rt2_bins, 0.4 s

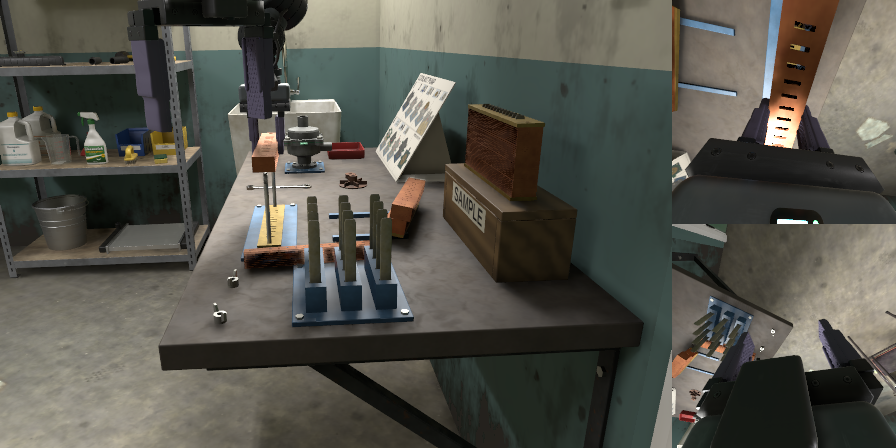R 463 1 315, 0 0 -100, 0 -100 0, 94. L 40 365 173, 0 0 -100, -64 -77 0, 39. Base. Camera 903 -254 374, -69 64 -33, 68 73 -2

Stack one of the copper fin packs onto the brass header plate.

0 128 128 128 128 128 128 0 128 128 120 128 128 128 255 128 128 128
